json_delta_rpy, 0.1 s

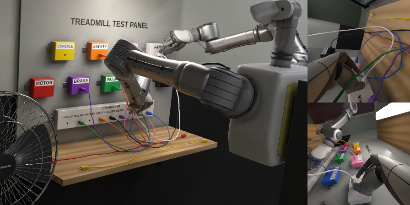R 801 -239 397, 70 26 -67, -2 94 35, 8, tips 16 34 134, 18 66 135, 7 49 67, -11 47 61. L 796 -90 123, 69 2 -72, -3 100 0, 13, tips 15 -31 135, 16 -72 135, 7 -47 79, -11 -43 71. Base. Camera -646 1217 588, 70 -69 -21, -68 -72 10

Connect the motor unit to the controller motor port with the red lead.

{"right": {"position": {"x": -20.1, "y": -1.7, "z": 4.0}, "grip": 0.08, "thumb": {"thumb_x": 0.5, "thumb_y": -1.0, "thumb_z": 0.1}, "middle": {"middle_x": 0.0, "middle_y": 0.3, "middle_z": 1.2}, "ring": {"ring_x": 0.0, "ring_y": 0.1, "ring_z": 1.2}}, "left": {"position": {"x": -22.6, "y": 1.5, "z": 10.0}, "grip": 0.10}, "base": {"forward": -0.3, "left": 0.0, "turn_left": 0.0}}
